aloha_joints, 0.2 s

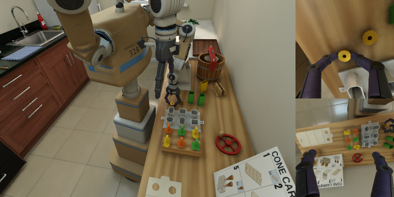R joints 155 31 -131 106 -77 50 60, 342 -301 453, 0 0 -100, 0 100 0, 126, tips 0 -74 146, 0 74 147. L joints 78 -7 -125 88 -55 -11 1, 278 59 17, 0 0 -100, 100 -7 0, 24, tips 0 20 146, 0 -21 146. Torso joints 582. Base. Camera 480 -727 760, -34 68 -65, 92 39 -6
[1.359, -0.117, -2.189, 1.535, -0.967, -0.198, 0.014, 0.19, 0.000, 0.020, 0.146, 0.000, -0.021, 0.146, 2.706, 0.547, -2.290, 1.847, -1.350, 0.864, 1.045, 1.00, 0.000, -0.074, 0.146, 0.000, 0.074, 0.147, 0.582, 0.000, 0.000, 0.000]

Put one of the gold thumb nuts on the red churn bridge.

[1.366, -0.115, -2.184, 1.543, -0.973, -0.197, 0.019, 0.07, 0.000, 0.005, 0.141, 0.000, 0.001, 0.138, 2.707, 0.547, -2.290, 1.848, -1.350, 0.864, 1.045, 1.00, 0.000, -0.074, 0.146, 0.000, 0.074, 0.147, 0.582, 0.000, 0.000, 0.000]
